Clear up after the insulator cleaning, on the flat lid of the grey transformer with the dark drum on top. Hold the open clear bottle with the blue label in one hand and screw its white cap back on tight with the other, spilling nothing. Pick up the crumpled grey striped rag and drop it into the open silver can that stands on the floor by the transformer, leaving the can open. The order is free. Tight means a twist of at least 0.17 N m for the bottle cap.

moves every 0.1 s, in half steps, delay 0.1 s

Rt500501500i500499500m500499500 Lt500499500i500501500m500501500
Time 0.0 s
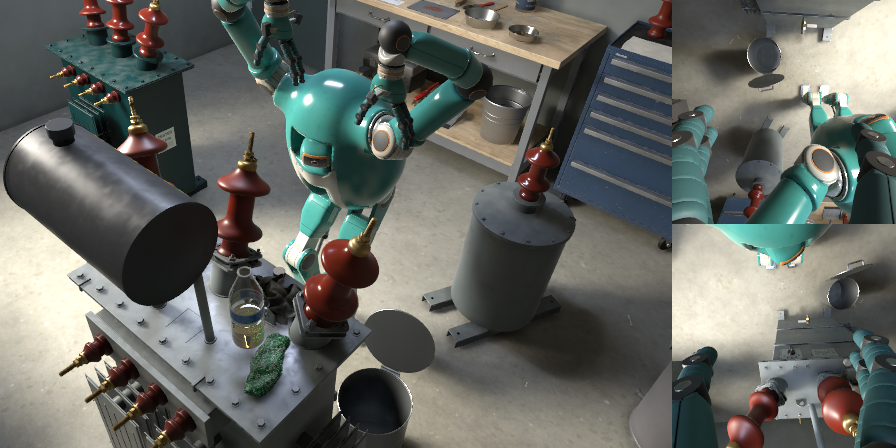C541 R471669596500600500577500436126t500425646i512574647m488574647e433647650 L539681548499600499422500563126t500575645i512426647m488426647e596660580

R498510494497504497500t500509500i500491500m500491500 L495508493497500503500t500491500i500509500m500509500
R494528487491510493500t500512500i500488500m500488500e463516501 L488522483491500510500t500488500i500512500m500512500e519522479
R489552474481518486500t500511500i500489500m500489500e432536499 L480542469483498516500t500489500i500511500m500511500
R483574461472524481500t500508499i500490499m500490499e409556500 L469560454475498524500t500492500i500511500m500511500
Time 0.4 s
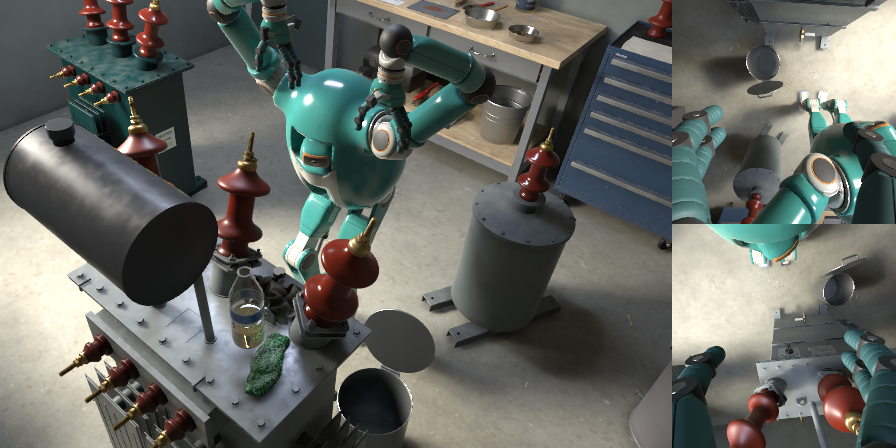C541 R471673594504600495573494432111t500435646i512563647m488563647e430648650 L537685546494600495422499563112t500565646i512436647m488436647e598662578

R479590452466530476500t500506500i500489500m500489500e398570505 L461572445472498527500t500493500i500511500m500511500
R482596447461532471500t500506500i500489500m500489500e399576513 L456578438471496528500t500494500i500511500m500511500
R484600442461532469500t500506500i500488500m500488500 L450580434472496525500t500494500i500510500m500510500
R485602439462530466500t500507500i500489500m500489500 L446578434473494523500t500494500i500504500m500504500e515564448
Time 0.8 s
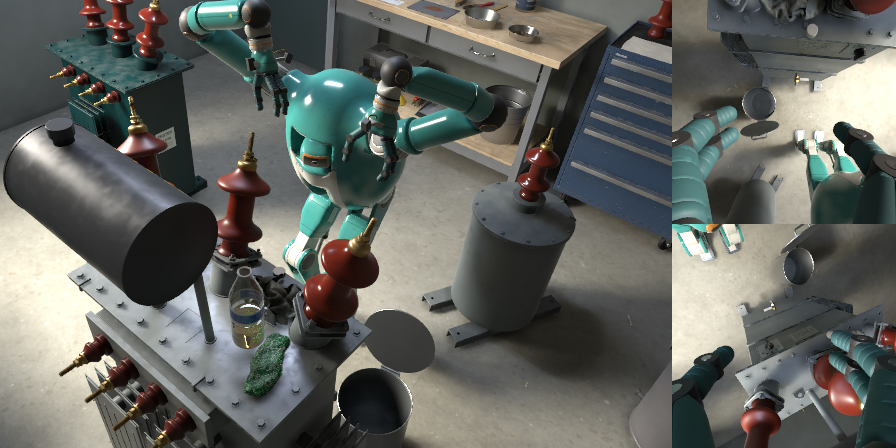C541 R467693583517592466553462424091t500443646i512551647m488551647e409663651 L528700533475593474421496561091t500557646i512449647m488449647e607676568

R488602436464528461500t500508500i500489500m500489500 L444576435474492520500t500493500i500504500m500504500e504546459
R493600433465526459500t500508500i500488500m500488500 L442574436477492517500t500501500i500501500m500501500
R498596429468524455500t500509500i500488500m500488500 L439572435478492514500t500496500i500507500m500507500
R504594424473522453500t500509500i500489500m500489500 L438574433479492511500t500498500i500501500m500501500
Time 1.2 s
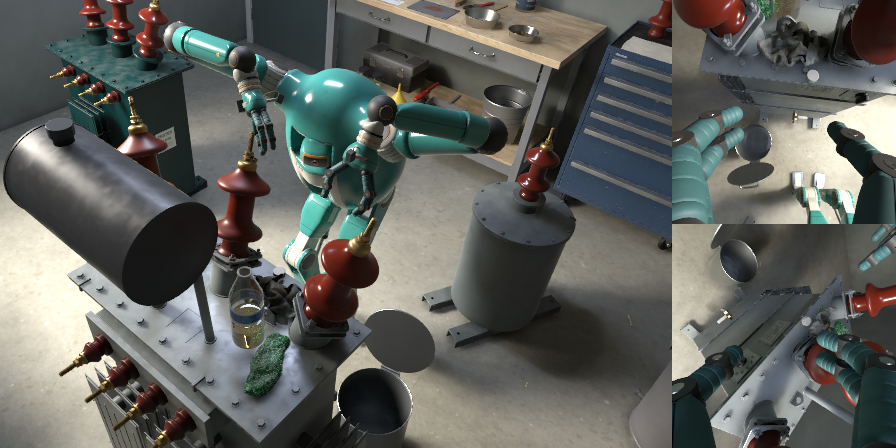C541 R465714568531572438521431431068t500452646i512537647m488537647e395677656 L515717519465583457419496558082t500552646i512453647m488453647e607686558

R509588420479524450500t500509500i500495500m500495500 L436570432481490511500e445616397
R517584419484526448500t500511500i500496500m500496500 L433570431480490509500t500490499i500506499m500506499e437610414
R520572426492526451500t500512500 L434562437481490506500t500497500i500499500m500499500e432588433
R520558435496528456500t500503499i500495499m500495499 L439558444485490504500t500495500i500503500m500503500
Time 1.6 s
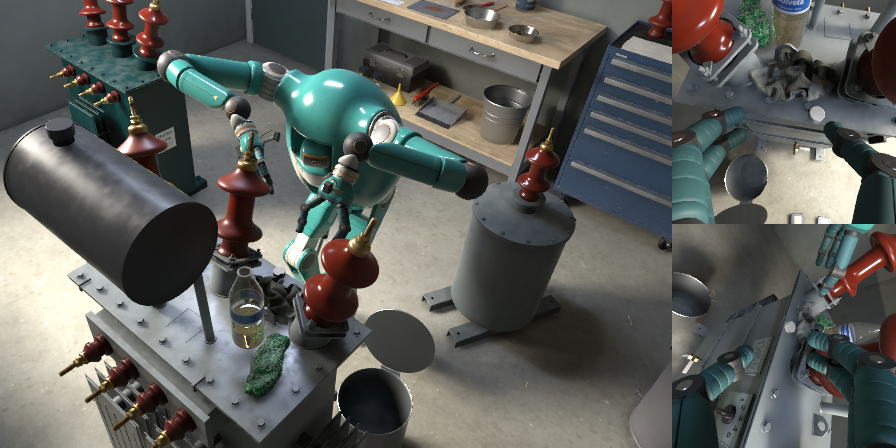C541 R468732551541548423481422441049t500464646i512530647m488530647e389696649 L500732504462573443416497554071t500545646i512457646m488457646e596708539

R516542447498528464500t500510498i500490498m500490498 L450546454486492504500t500503500i500496500m500496500
R512526462498522475500t500504499i500497499m500497499 L467532469490494502500
R507514480499512487500t500511498i500495499m500495499 L484518483494496501500
R503506492t500499501i500505501m500505501 L495508493
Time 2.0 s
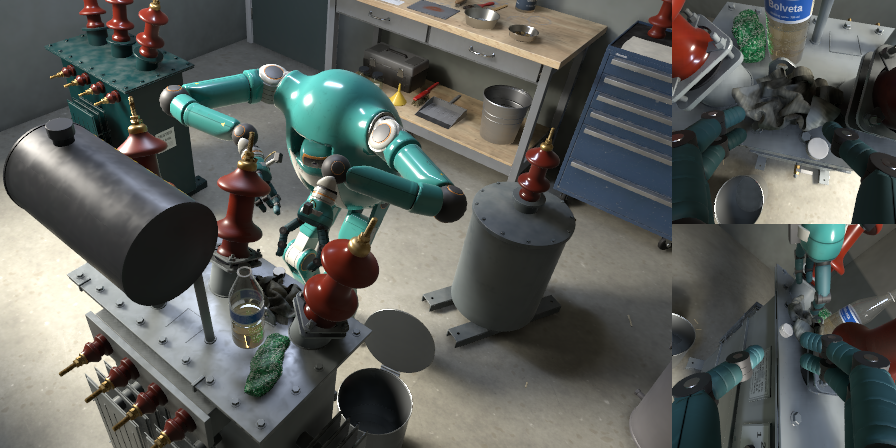C541 R472740541538538416454429447034t500472645i512523646m488523646e391718638 L490741496464567436413500549075t500547646i512455647m488455647e584721531

hold
hold
L500500500
hold
L498502496
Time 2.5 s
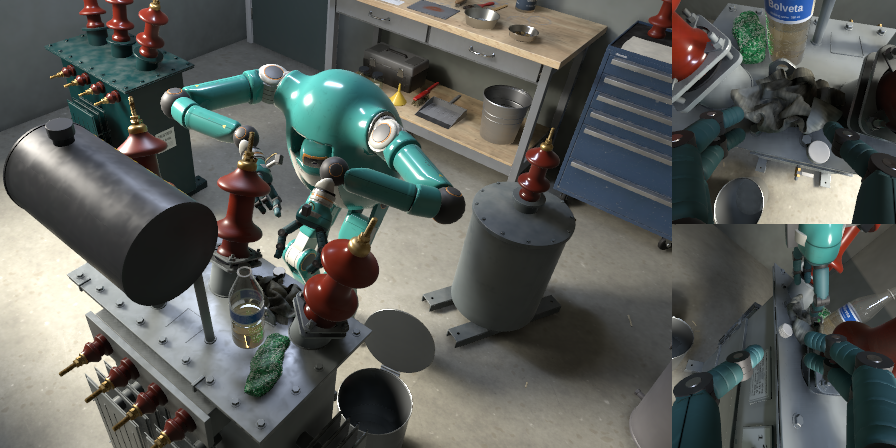C541 R472740541537538415453429448039t500471646i512527647m488527647e391720637 L490741495464567435413500549076t500547646i512454646m488454646e583722530

L494514485
L488528472
L480542459
L474550450
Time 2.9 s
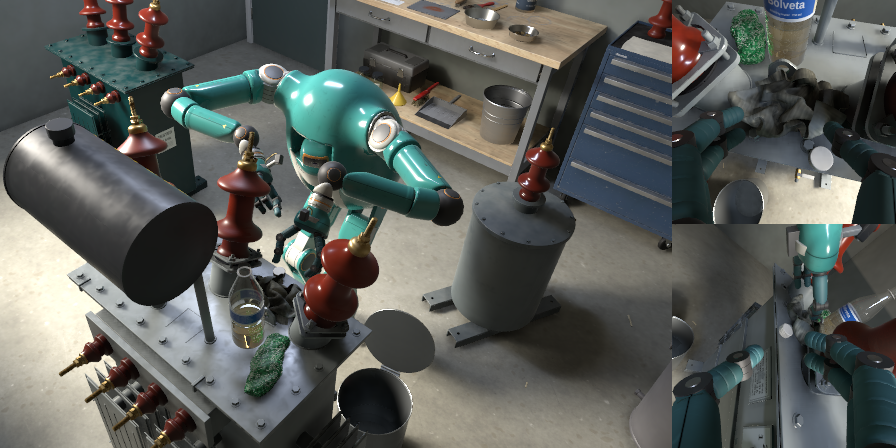C541 R472740541537538415453429448039t500471646i512528647m488528647e391720637 L488744492464567435413500549076t500547646i512454646m488454646e582724530

L476548454
L482538462t500495500i500505500m500505500
L486530471
L488524477i500505500m500505500
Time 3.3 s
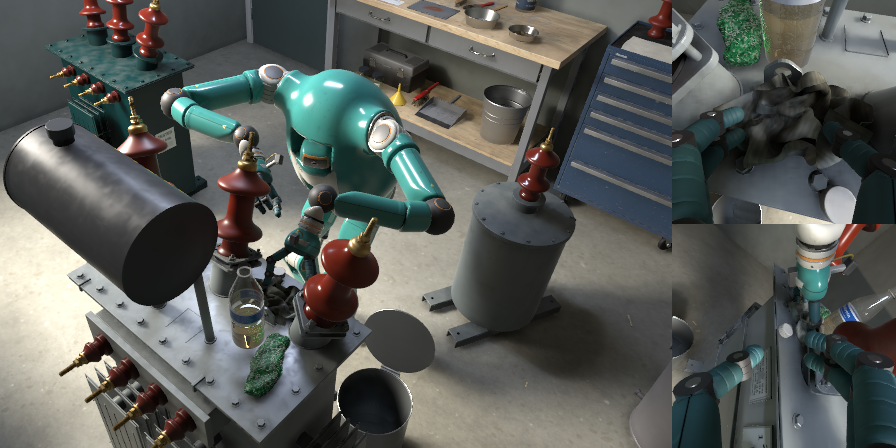C541 R472740541537538415453429448039t500471646i512528647m488528647e391720637 L483754482464567435413500549075t500546646i512455646m488455646e577730528

L494514487t500495500i500505500m500505500
L498504496t500494500i500505500m500505500
Lt500485498i500512499m500512499
Lt500476494i500519497m500520497
